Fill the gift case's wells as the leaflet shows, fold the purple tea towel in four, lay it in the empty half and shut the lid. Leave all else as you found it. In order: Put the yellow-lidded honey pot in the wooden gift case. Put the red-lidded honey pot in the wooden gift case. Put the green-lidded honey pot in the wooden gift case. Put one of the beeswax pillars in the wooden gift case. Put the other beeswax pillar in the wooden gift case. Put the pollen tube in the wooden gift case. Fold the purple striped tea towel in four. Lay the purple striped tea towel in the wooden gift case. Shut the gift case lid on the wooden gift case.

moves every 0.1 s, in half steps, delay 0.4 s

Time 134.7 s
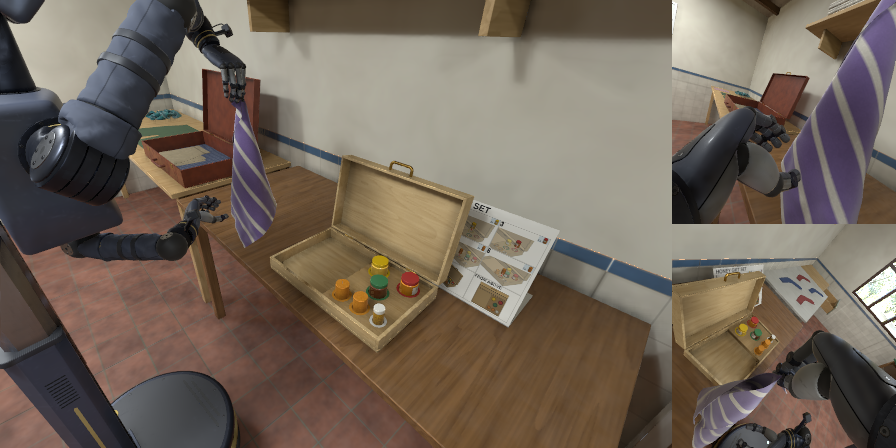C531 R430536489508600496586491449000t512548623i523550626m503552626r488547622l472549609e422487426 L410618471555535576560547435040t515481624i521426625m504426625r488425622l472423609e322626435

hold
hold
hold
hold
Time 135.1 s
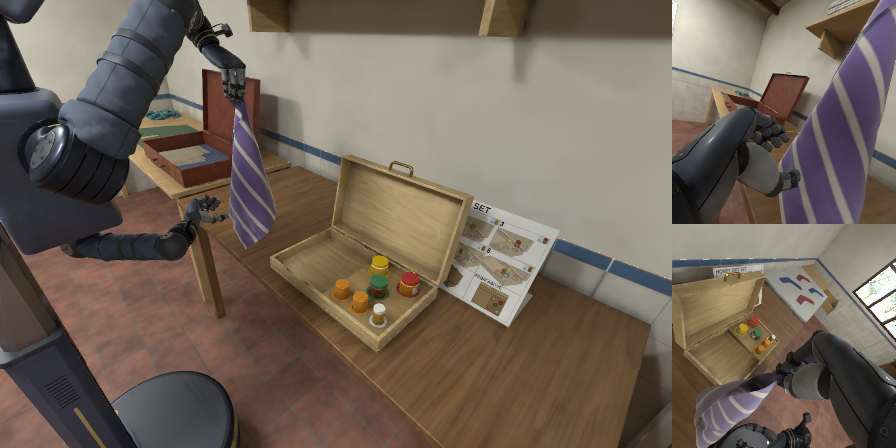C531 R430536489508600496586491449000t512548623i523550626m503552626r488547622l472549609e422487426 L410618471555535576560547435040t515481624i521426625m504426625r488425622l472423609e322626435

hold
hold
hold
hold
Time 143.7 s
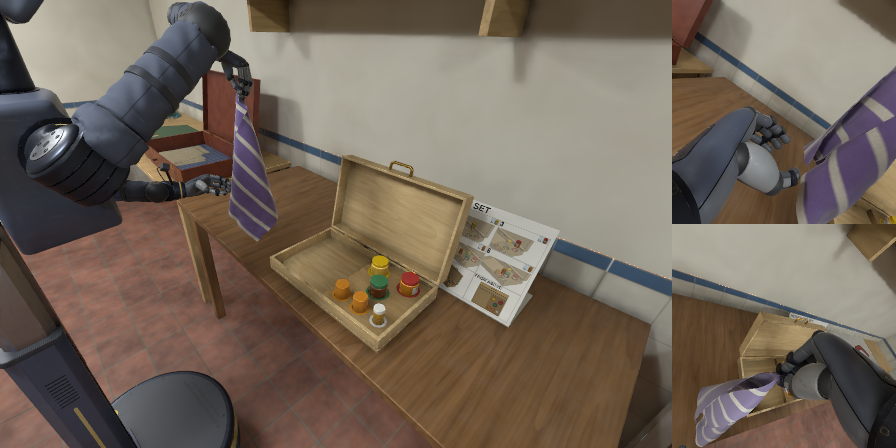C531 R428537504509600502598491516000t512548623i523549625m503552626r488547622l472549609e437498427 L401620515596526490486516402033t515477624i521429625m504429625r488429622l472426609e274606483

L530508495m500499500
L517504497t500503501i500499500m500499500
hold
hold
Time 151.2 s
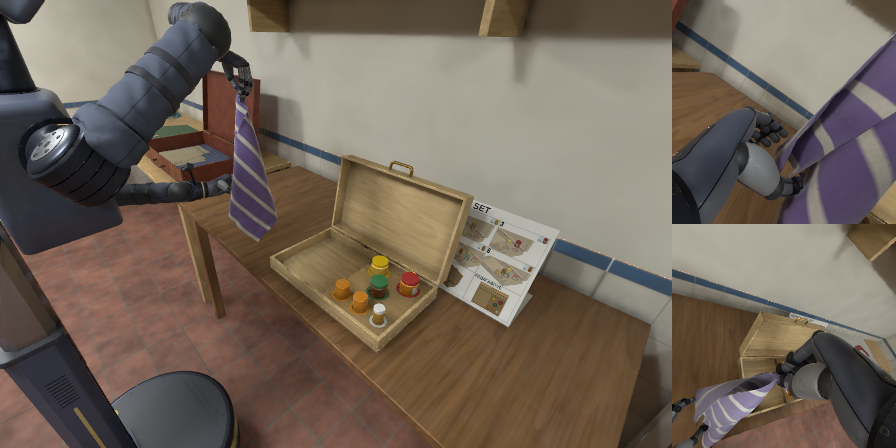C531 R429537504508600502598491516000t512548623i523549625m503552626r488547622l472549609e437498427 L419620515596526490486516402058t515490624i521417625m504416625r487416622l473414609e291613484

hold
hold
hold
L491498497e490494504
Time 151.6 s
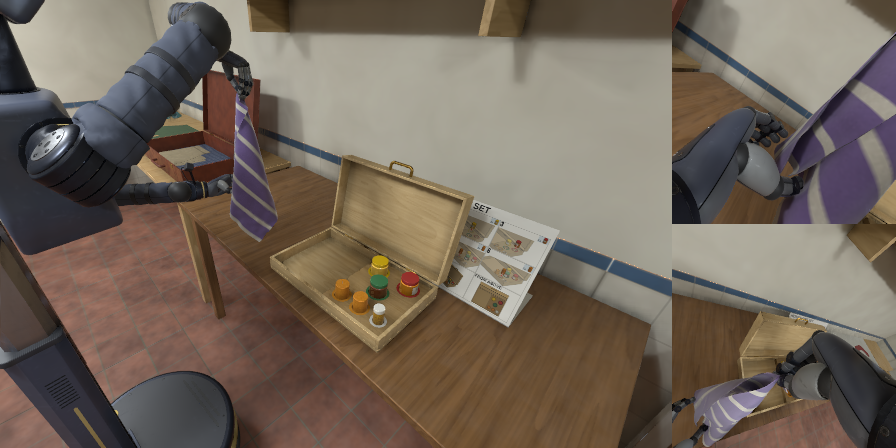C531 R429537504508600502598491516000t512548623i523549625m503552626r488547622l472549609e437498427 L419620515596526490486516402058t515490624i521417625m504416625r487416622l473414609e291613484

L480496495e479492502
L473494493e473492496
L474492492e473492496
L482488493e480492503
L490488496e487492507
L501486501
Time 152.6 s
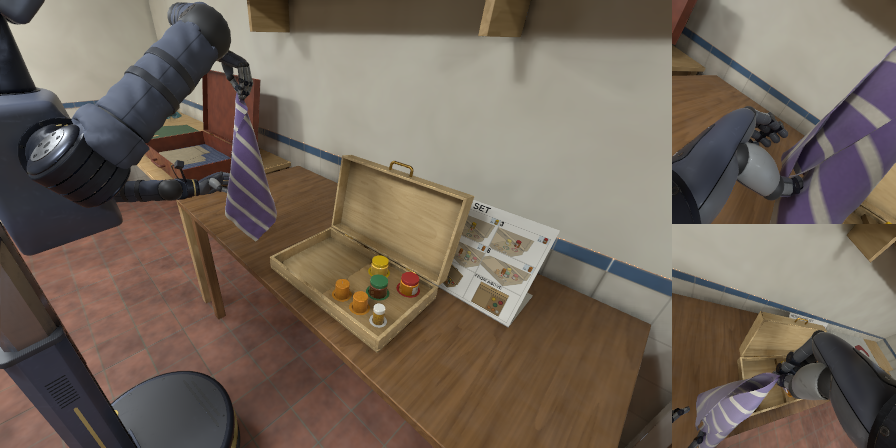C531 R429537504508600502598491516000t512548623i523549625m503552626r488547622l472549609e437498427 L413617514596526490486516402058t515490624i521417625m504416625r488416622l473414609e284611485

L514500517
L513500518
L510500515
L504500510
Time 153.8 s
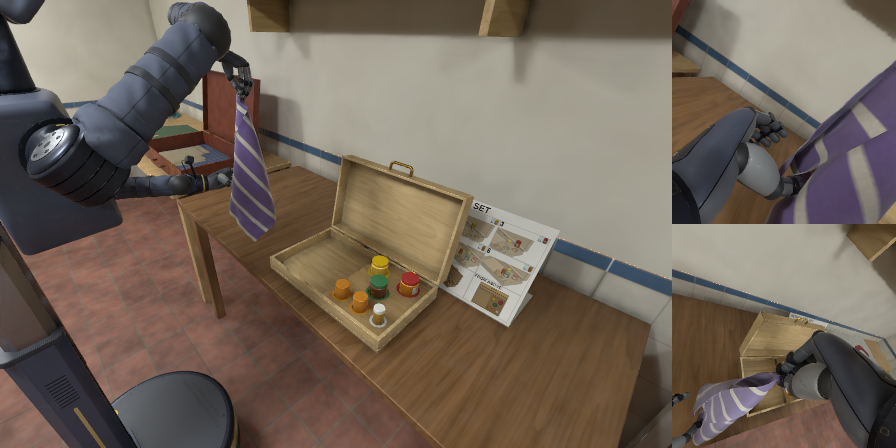C531 R429537504509600502598491516000t512548623i523549625m503552626r488547622l472549609e437498427 L418616520596526490486516402058t515490624i521417625m504416625r488416622l473414609e290610490

hold
hold
hold
hold
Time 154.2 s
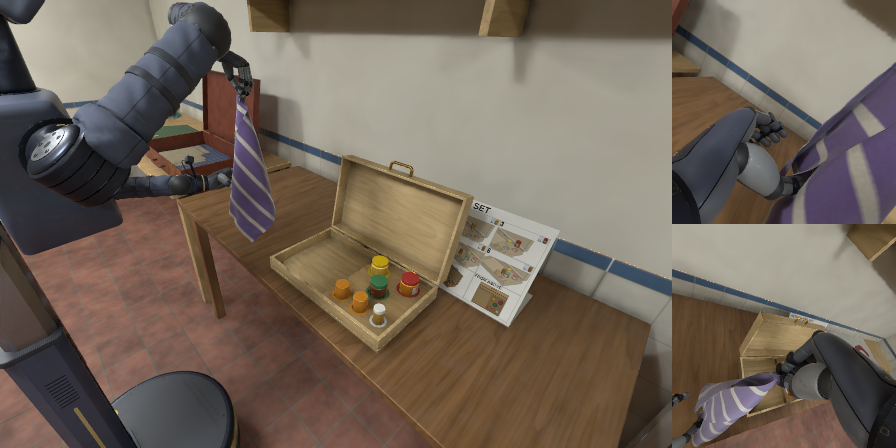C531 R429537504508600502598491516000t512548623i523549625m503552626r488547622l472549609e437498427 L418616520596526490486516402058t515490624i521417625m504416625r488416622l473414609e290610490

hold
hold
hold
hold
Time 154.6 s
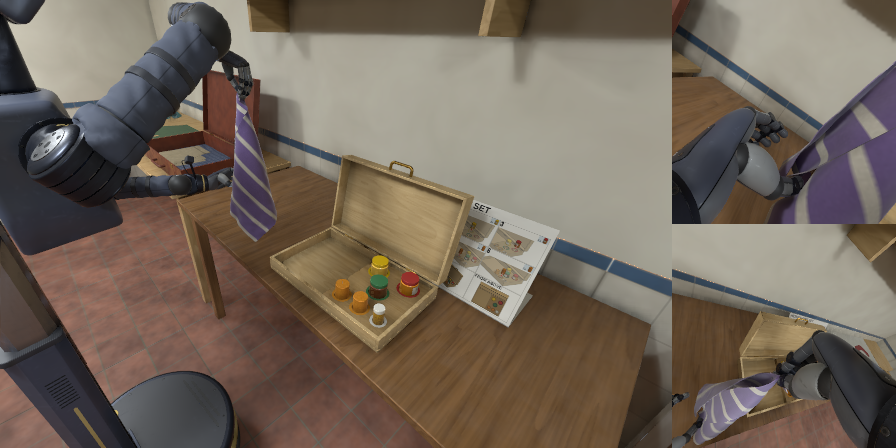C531 R429537504508600502598491516000t512548623i523549625m503552626r488547622l472549609e437498427 L418616520596526490486516402058t515490624i521417625m504416625r488416622l473414609e290610490

hold
hold
hold
hold
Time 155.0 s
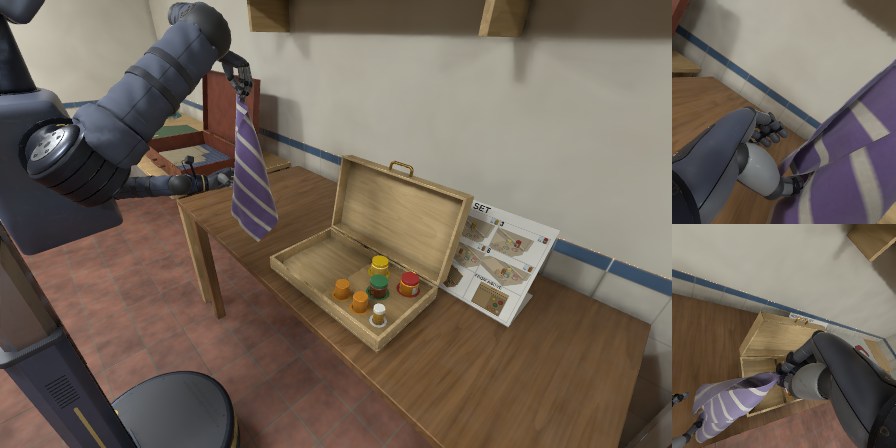C531 R429537504508600502598491516000t512548623i523549625m503552626r488547622l472549609e437498427 L418616520596526490486516402058t515490624i521417625m504416625r488416622l473414609e290610490

hold
hold
hold
hold
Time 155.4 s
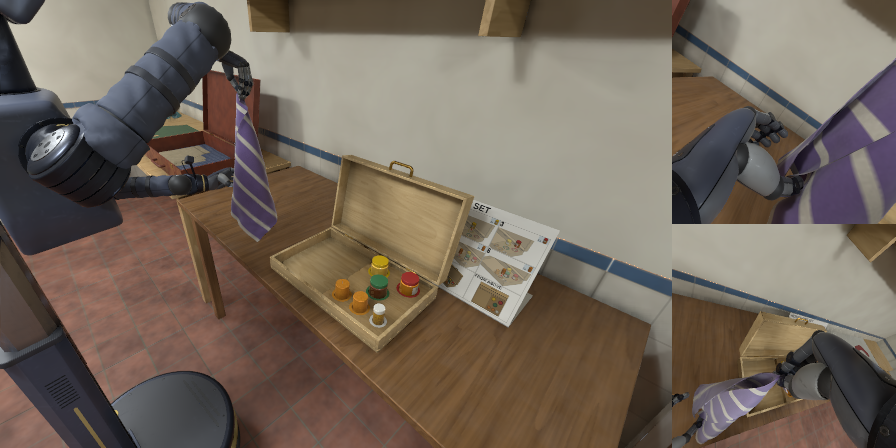C531 R429537504508600502598491516000t512548623i523549625m503552626r488547622l472549609e437498427 L418616520596526490486516402058t515490624i521417625m504416625r488416622l473414609e290610490

hold
hold
hold
hold
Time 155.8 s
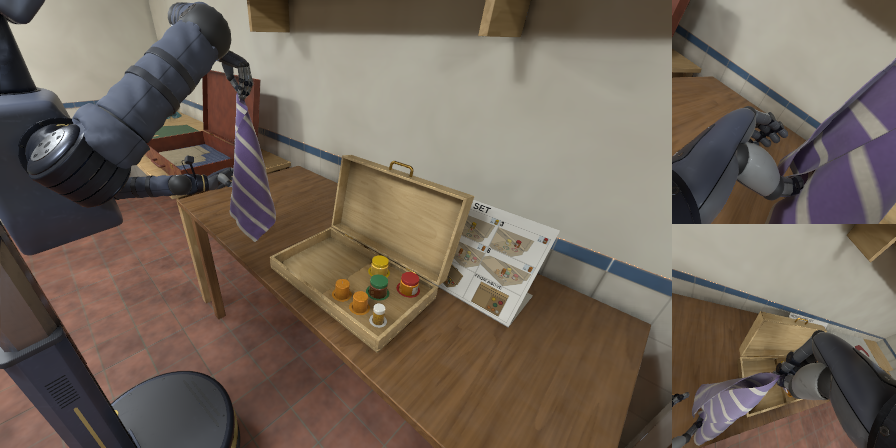C531 R429537504508600502598491516000t512548623i523549625m503552626r488547622l472549609e437498427 L418616520596526490486516402058t515490624i521417625m504416625r488416622l473414609e290610490

hold
hold
hold
hold
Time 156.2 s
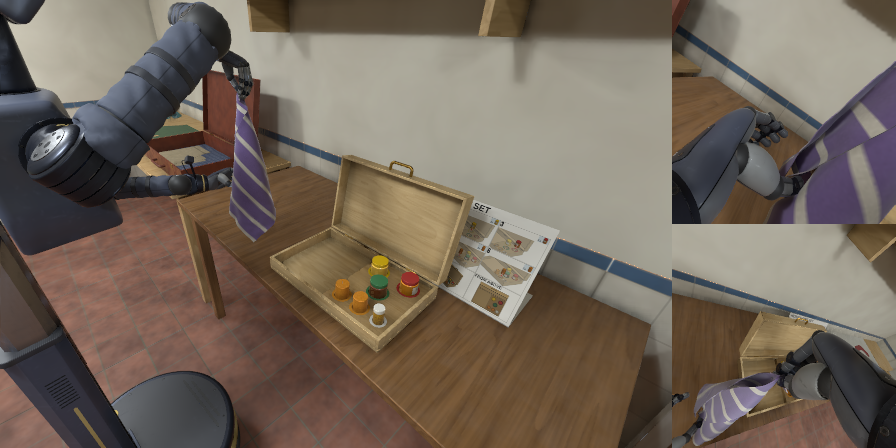C531 R429537504508600502598491516000t512548623i523549625m503552626r488547622l472549609e437498427 L418616520596526490486516402058t515490624i521417625m504416625r488416622l473414609e290610490

hold
L483500495t500494500i500505500m500505500r500505500l500504500
L466498489e465490493
L456496488501500499500i500505500m500505500r500505500l500504500e459488491
L456494488501498499500t500497500i500502500m500501500r500506500l500506500
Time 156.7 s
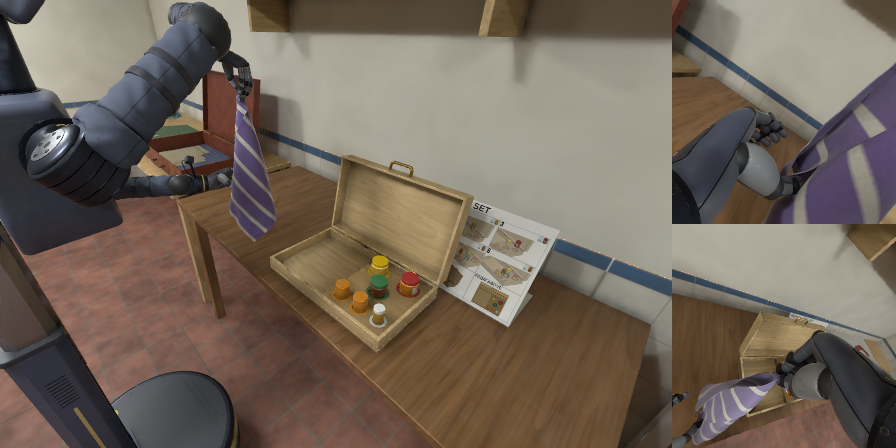C531 R429537504508600502598491516000t512548623i523549625m503552626r488547622l472549609e437498427 L418616520596526490486516402058t515490624i521417625m504416625r488416622l473414609e290610490

L463490486501494499500t501489498i500505499m500503499r500506500l500506500
L470484488503488497500t500498500i500502500m500501500
L477482489503484497500t500502500i500500501m500501500r500498500l500498500
L480482489503484494500i500498501
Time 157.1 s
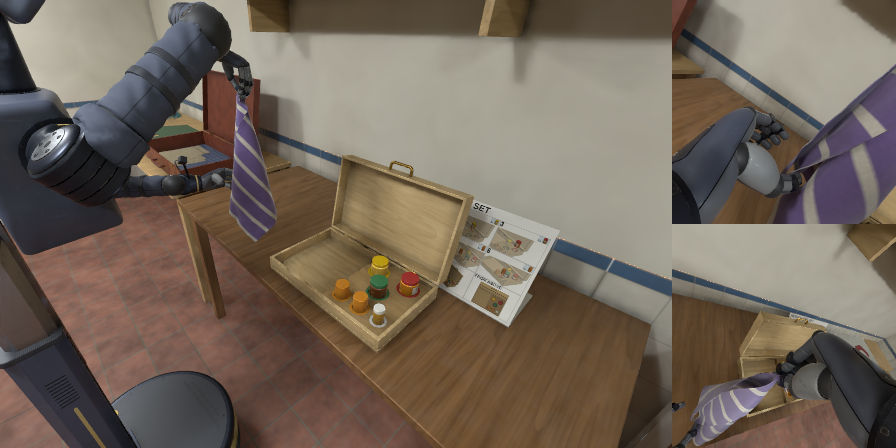C531 R429537504508600502598491516000t512548623i523549625m503552626r488547622l472549609e437498427 L412615519596526491486517402048t515484625i521421625m504421625r488421622l473418609e284608488

L480482489503486494500
L480482489503486497500
L483484492503486497500
L489488495501490496500
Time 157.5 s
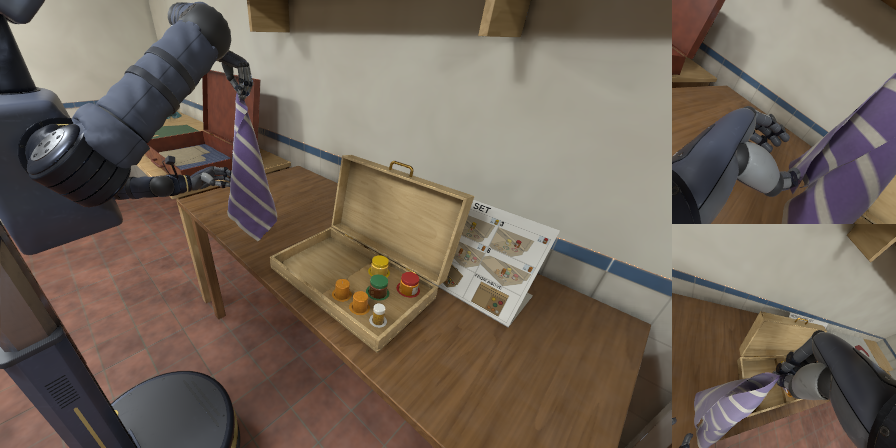C531 R429537504508600502598491516000t512548623i523549625m503552626r488547622l472549609e437498427 L405612516597525499494518402042t515480624i521424625m504423625r488426622l473423609e278609483

L496494496
L499498499500498500500
hold
hold
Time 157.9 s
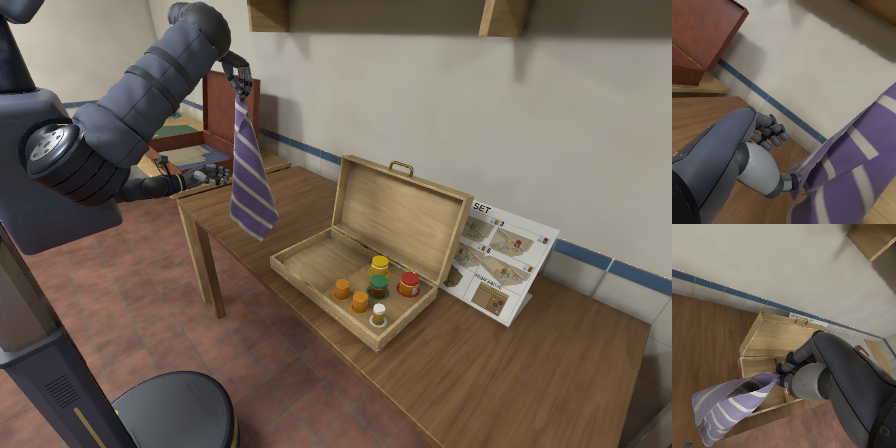C531 R429537504508600502598491516000t512548623i523549625m503552626r488547622l472549609e437498427 L401608515597522510506521402045t515483624i521423626m504423625r488423622l473421609e277612476

hold
hold
L501498499
Le500498506
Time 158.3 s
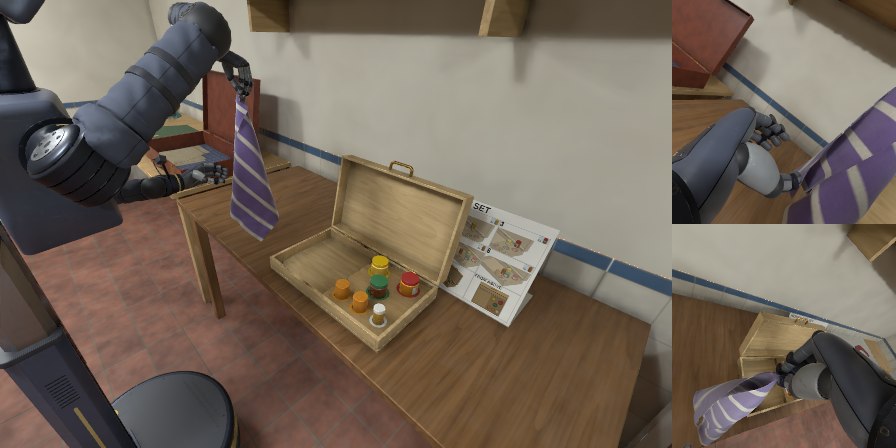C531 R429537504508600502598491516000t512548623i523549625m503552626r488547622l472549609e437498427 L400607514597521513508521403045t515483624i521423626m504423625r488423622l473421609e277613474

L501500499
hold
hold
hold
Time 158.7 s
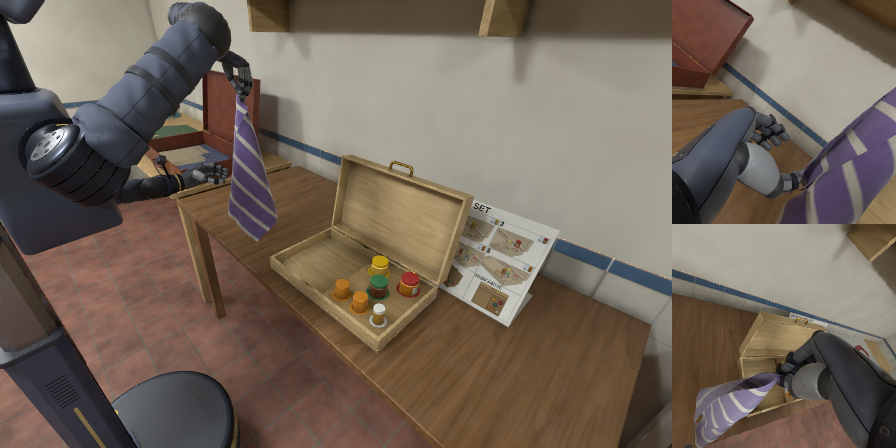C531 R429537504509600502598491516000t512548623i523549625m503552626r488547622l472549609e437498427 L400607514597521512508521402045t515483624i521423626m504423625r488423622l473421610e277613474

hold
hold
hold
hold
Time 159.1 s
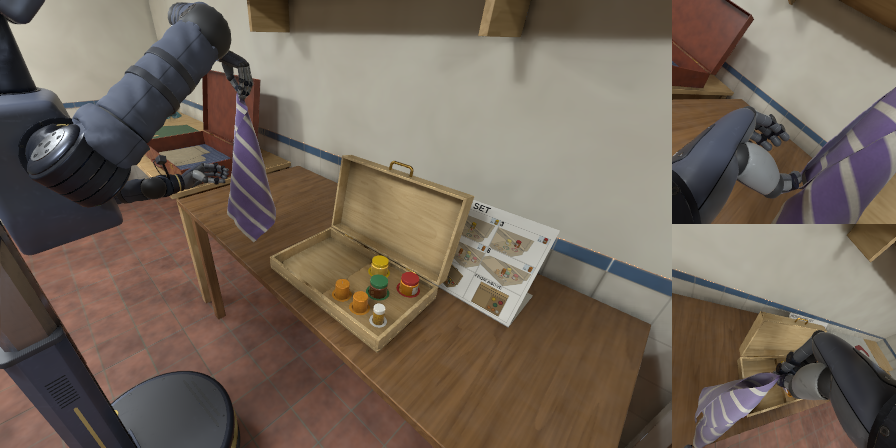C531 R429537504508600502598491516000t512548623i523549625m503552626r488547622l472549609e437498427 L400607514597521512508521402045t515483624i521423626m504423625r488423622l473421610e277613475

hold
hold
hold
hold
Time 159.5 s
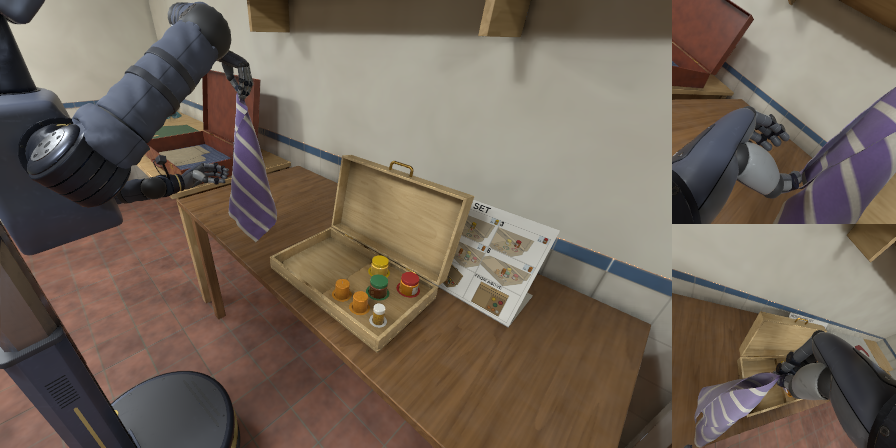C531 R429537504508600502598491516000t512548623i523549625m503552626r488547622l472549609e437498427 L400607514597521512508521402045t515483624i521423626m504423625r488423622l473421609e277613475

hold
hold
hold
hold
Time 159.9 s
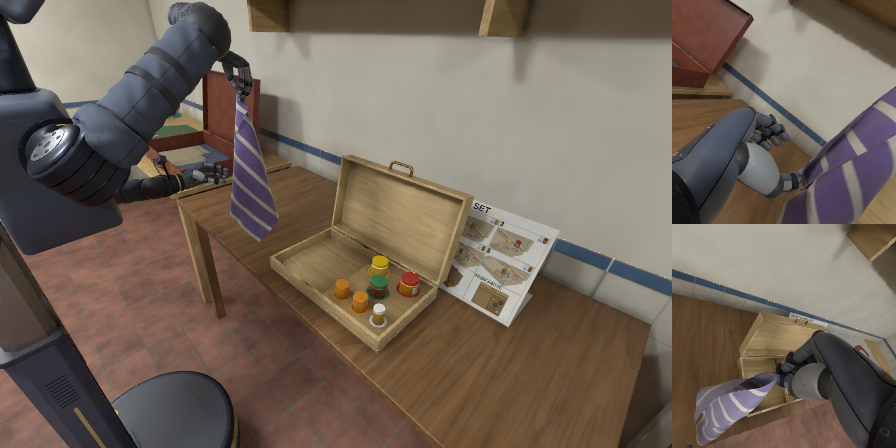C531 R429537504508600502598491516000t512548623i523549625m503552626r488547622l472549609e437498427 L400607514597521512508521402045t515483624i521423626m504423625r488423622l473421609e277613475

hold
hold
hold
hold
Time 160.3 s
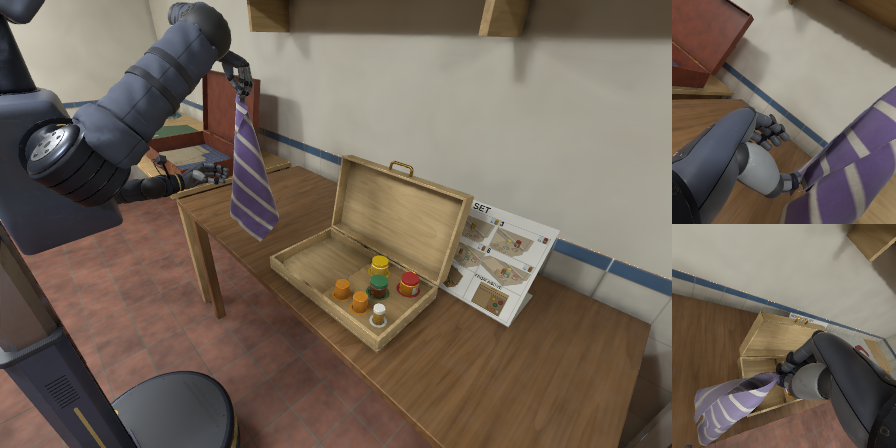C531 R429537504508600502598491516000t512548623i523549625m503552626r488547622l472549609e437498427 L400607514597521512508521402045t515483624i521423626m504423625r488423622l473421609e277613475

hold
hold
hold
L520502500t500496500i500505500m500503500r500504500l500502500
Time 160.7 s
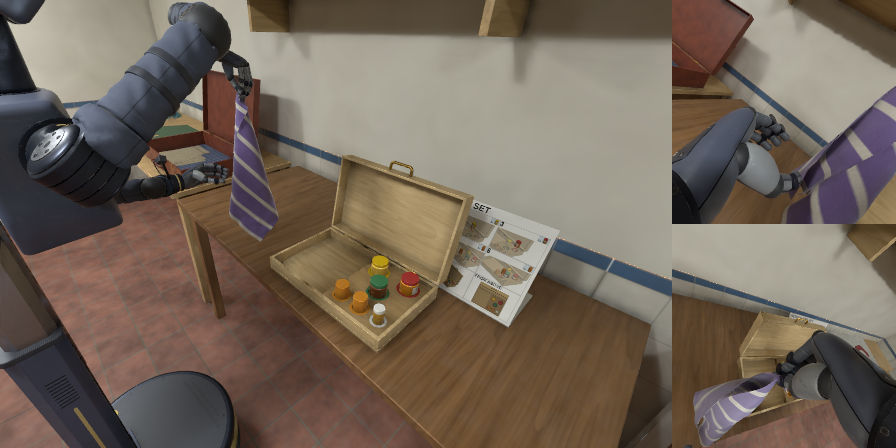C531 R429537504508600502598491516000t512548623i523549625m503552626r488547622l472549609e437498427 L400607514597521512508521402045t515483624i521423626m504423625r488423622l473421609e277613475

L538506501t500495500i500503500m500501500l500504500
L542508502t501485498i500508499m500503500
L538508504t500498500i500503499m500501500
L531506505t500490498i500507498m500504499e530508509
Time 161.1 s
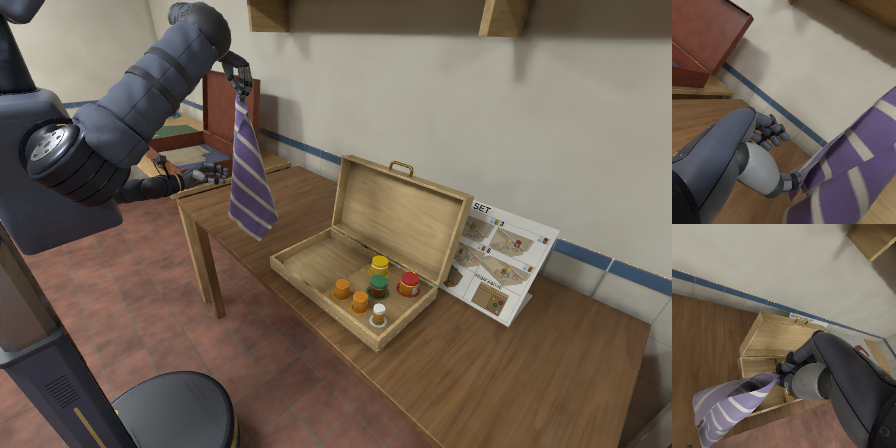C531 R429537504508600502598491516000t512548623i523549625m503552626r488547622l472549609e437498427 L400607514597521512508521402045t515483624i521423626m504423625r488423622l473421610e277613475

L524504507t499506501i500498500m500502500
L523504511i500497501
L520504514
L517510514
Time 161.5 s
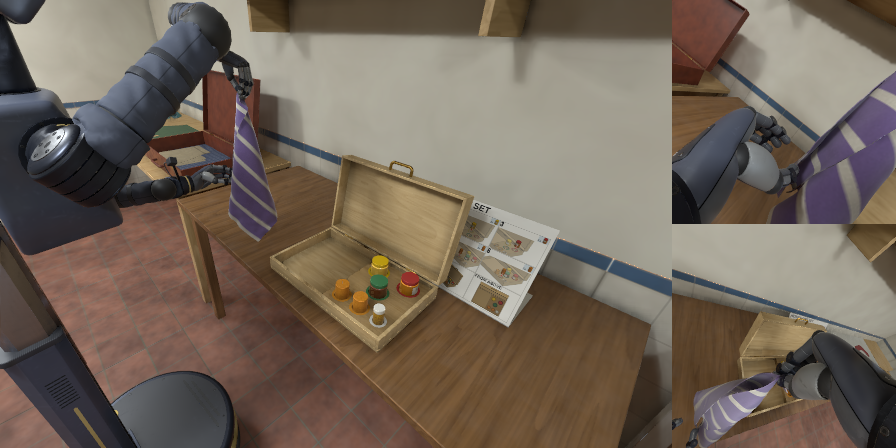C531 R429537504508600502598491516000t512548623i523549625m503552626r488547622l472549609e437498427 L409609515597521512508521402030t516473623i521430625m504426625r488427622l473425609e286617475

L514514511
L504522507
L496528501
L494528500e496502487
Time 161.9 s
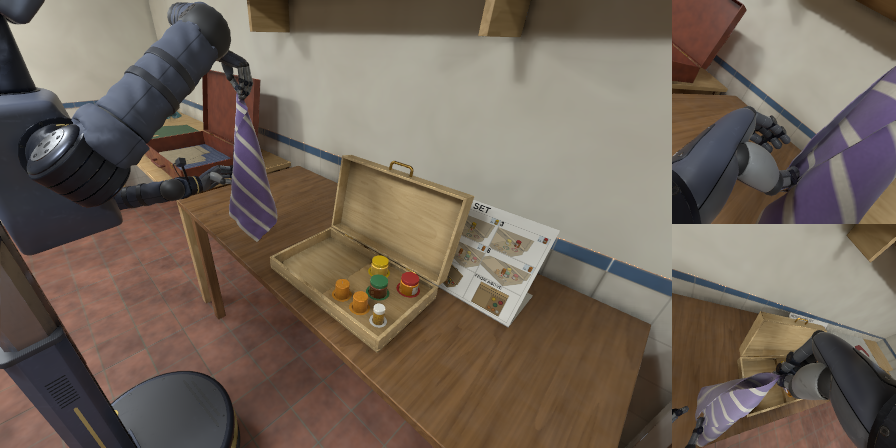C531 R429537504509600502598491516000t512548623i523549625m503552626r488547622l472549609e437498427 L414610517597521512508520402035t515478624i521428625m504428625r488427622l473425609e291618477

L497524500e497502492
L499516499
L499506499500500500500
hold
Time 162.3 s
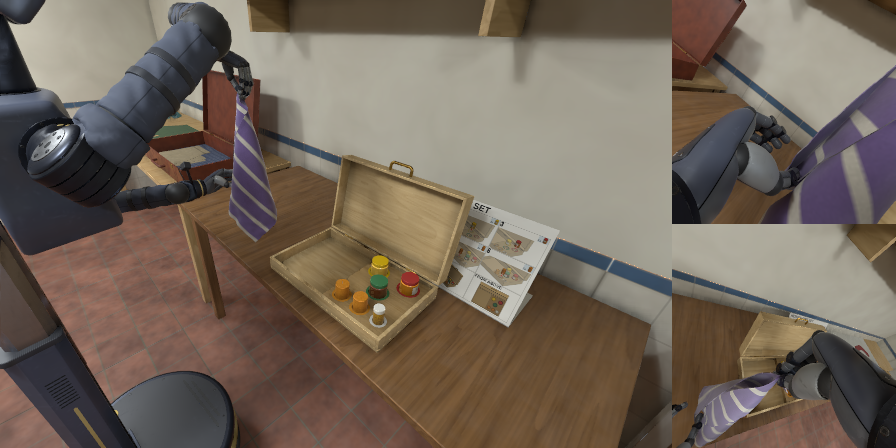C531 R429537504508600502598491516000t512548623i523549625m503552626r488547622l472549609e437498427 L415615519597521512508521402036t515479624i521428626m504428625r488427622l473425609e293619475

hold
hold
hold
hold
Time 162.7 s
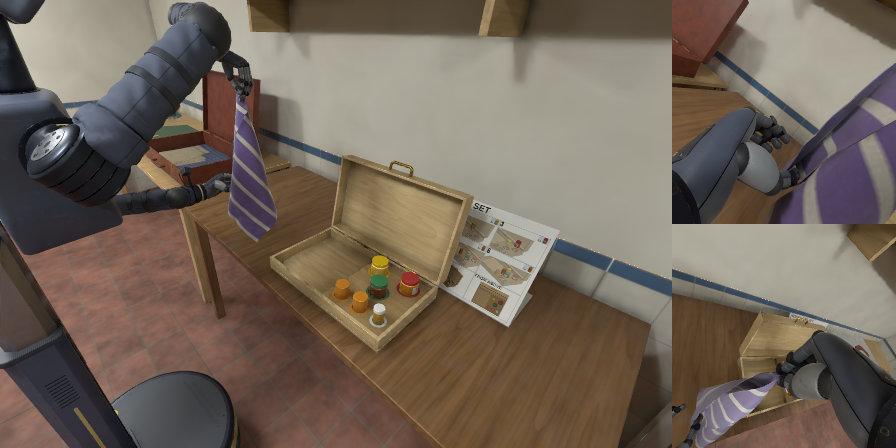C531 R429537504508600502598491516000t512548623i523549625m503552626r488547622l472549609e437498427 L415618519597521512508521402036t515479624i521428626m504428625r488427622l473425609e293619473

hold
L499498501
hold
L500500500
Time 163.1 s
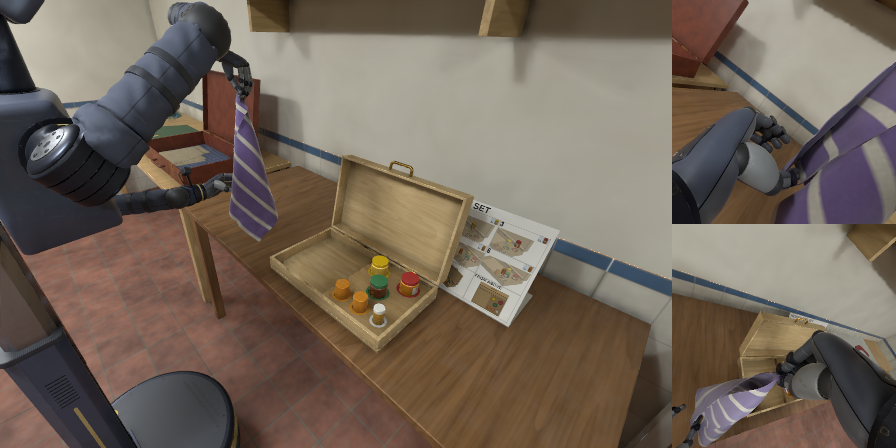C531 R429537504508600502598491516000t512548623i523549625m503552626r488547622l472549609e437498427 L415618519597521512508521402036t515479624i521428626m504428625r488427622l473425609e293619473

hold
hold
hold
hold
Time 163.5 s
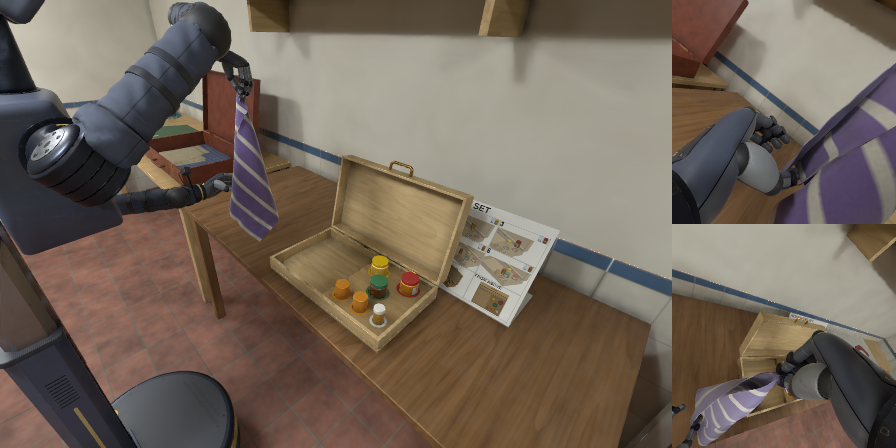C531 R429537504508600502598491516000t512548623i523549625m503552626r488547622l472549609e437498427 L415618519597521512508521402036t515479624i521428626m504428625r488427622l473425609e292619474

hold
hold
hold
hold
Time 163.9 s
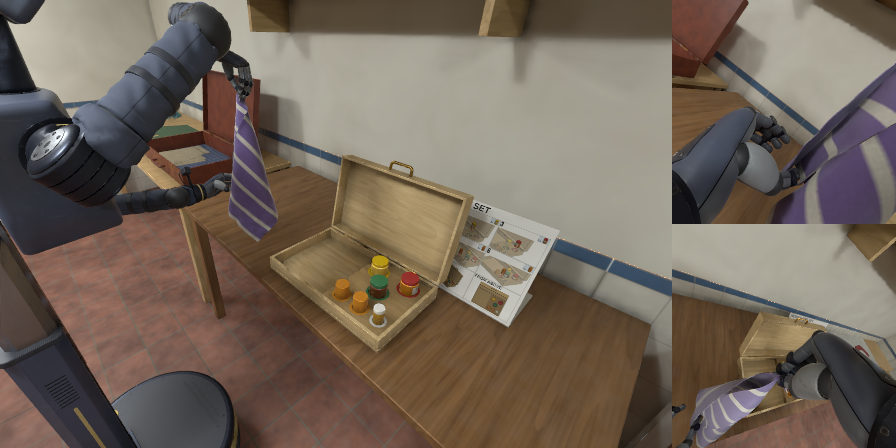C531 R429537504508600502598491516000t512548623i523549625m503552626r488547622l472549609e437498427 L415618519597521512508521402036t515479624i521428626m504428625r488427622l473425609e292619473

L500500497t500496500i500505500m500504500r500504500l500503500
L499500496t500495500i500506500m500505500r500505500l500504500
L499500496t500495500i500506500m500505500r500505500l500504500
L500500494t500496500i500506500m500505500r500505500l500504500
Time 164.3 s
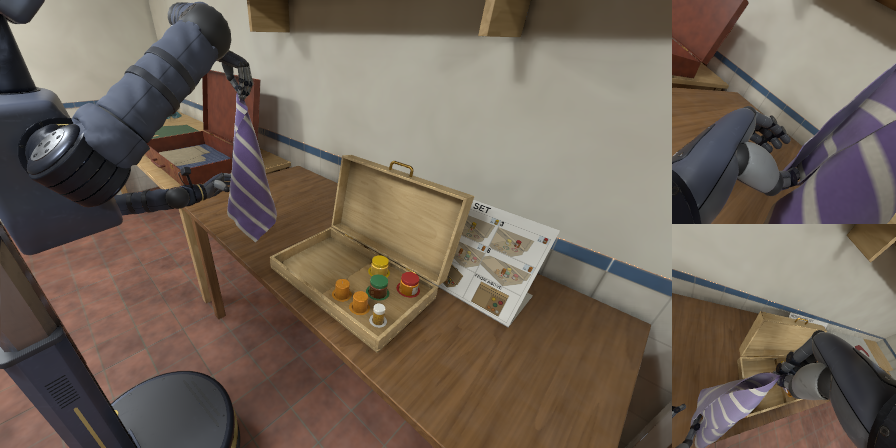C531 R429537504508600502598491516000t512548623i523549625m503552626r488547622l472549609e437498427 L415618519597521512508521402036t515479624i521428626m504428625r488427622l473425610e292619473

L500502494t500496500i500506500m500505500r500505500l500505500
L500502494t500496500i500506500m500505500r500505500l500505500
L499502496t500496500i500506500m500505500r500505500l500506500
L497500494t500496500i500506500m500505500r500505500l500506500
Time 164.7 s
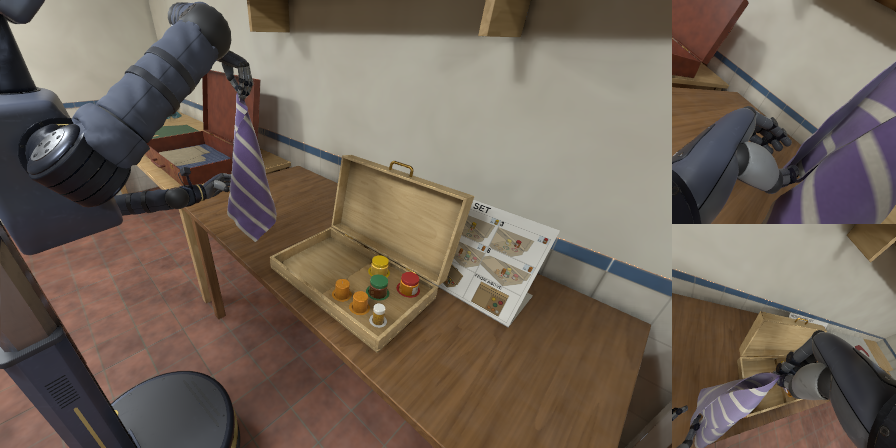C531 R429537504508600502598491516000t512548623i523549625m503552626r488547622l472549609e437498427 L414618518597521512508521402027t515474624i521433626m504432625r488431622l473428610e292619473

L499500496t500496500i500506500m500505500r500505500l500506500
L500502494t500496500i500507500m500505500r500505500l500506500
L500502494t500495500m500505500r500505500l500506500
L499500496t500495500i500507498m500505500r500506500l500506500
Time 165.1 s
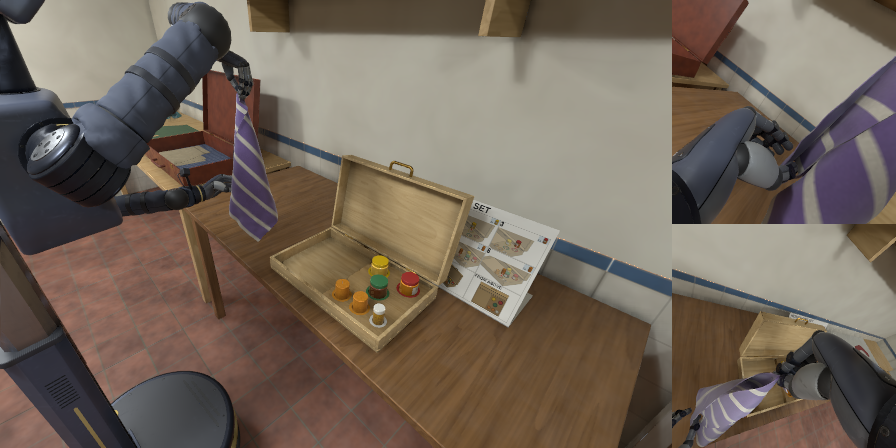C531 R429537504508600502598491516000t512548623i523549625m503552626r488547622l472549609e437498427 L414619517597521512508521402015t515470624i521440626m504438625r488438622l472434610e292620472

Lt500495500i500506498m500505500r500506500l500506500
Lt500495500m500505500r500506500l500506500
Lt500494500m500505500r500506500l501505499
L501500499t500492499m500505499
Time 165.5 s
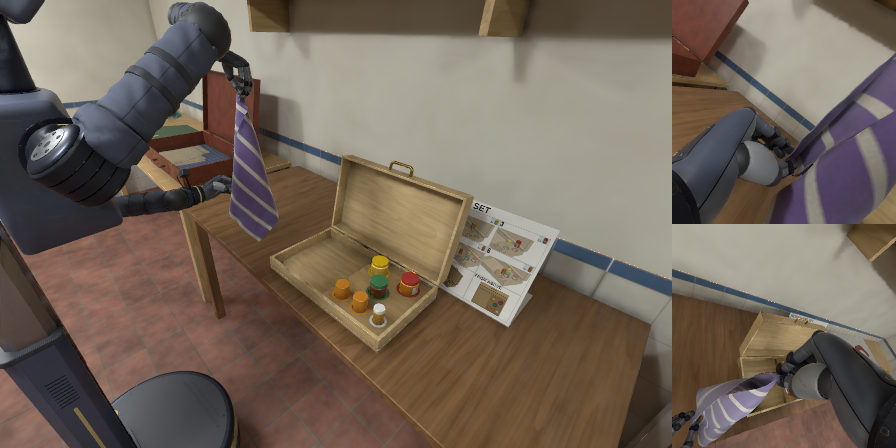C531 R429537504508600502598491516000t512548623i523549625m503552626r488547622l472549609e437498427 L414619516597521512508521402004t515465624i521448626m504445625r488444622l472442610e292620471

Lt501490497i499505498m500503498
Lt502477491i498512495m501507496
Lt504467484i498518492m501510495
Lt504465482i498520491m501511494
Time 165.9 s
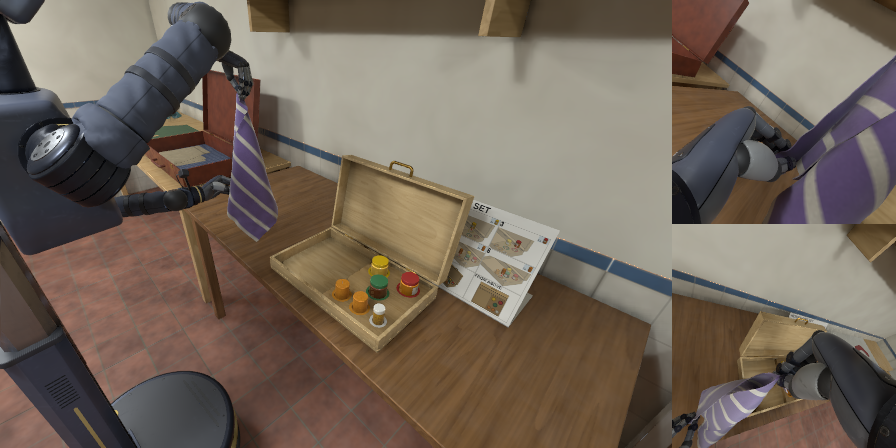C531 R429537504508600502598491516000t512548623i523549625m503552626r488547622l472549609e437498427 L414619516597521512508521402000t515463625i521450625m504449626r487450622l472449610e292620471

hold
hold
Lt504466483m502507496
hold
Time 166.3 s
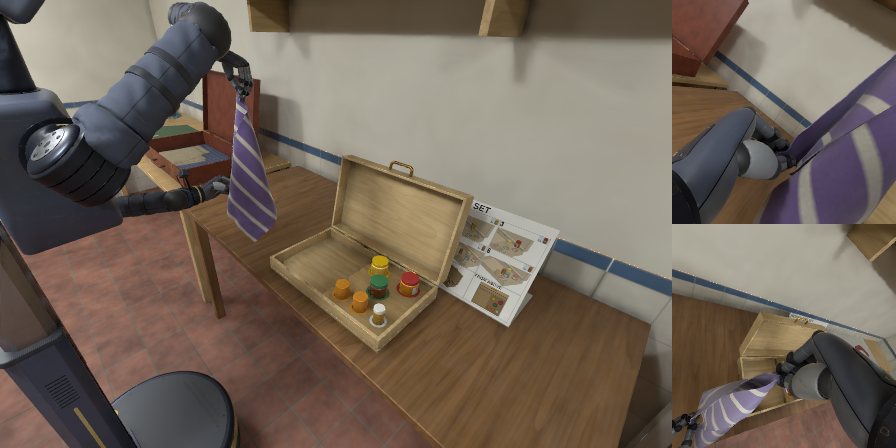C531 R429537504508600502598491516000t512548623i523549625m503552626r488547622l472549609e437498427 L414619516597521512508521402000t515461625i520449626m504450626r487453622l473451609e292620471

hold
hold
hold
hold
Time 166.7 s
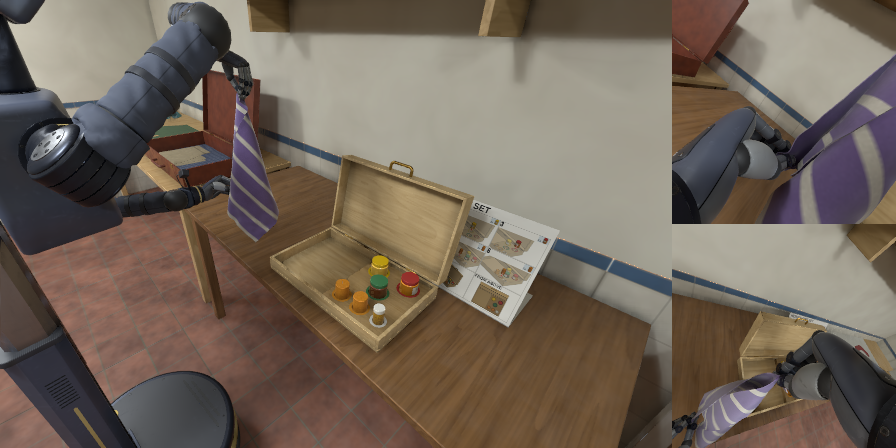C531 R429537504508600502598491516000t512548623i523549625m503552626r488547622l472549609e437498427 L414619516597521512508521402000t515459625i521450625m503454624r487454622l473451609e292620471

R497512492501494504500e510492487 L490492504500504506500
R494524486503490508500e518488476 L479484513500510511500
R494528483502488510500e526496476 L469478520500514517500
R494532483502488510500e534506480 L461472523499518521500
